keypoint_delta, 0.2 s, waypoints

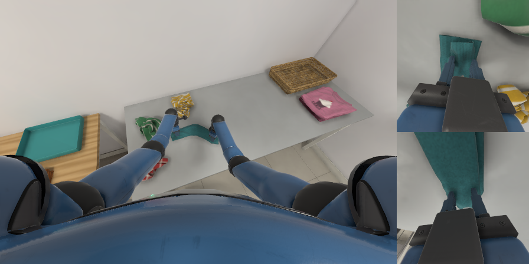R 118 876 454, 0 100 0, 57 0 82, 36. L -166 877 502, 0 100 0, -34 1 94, 36. Base. Head 0 60. Camera 1700, 0 87 50, 100 0 0

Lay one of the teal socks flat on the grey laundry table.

R500455500497500502503500498 L500450499500500502500500502 B500500500
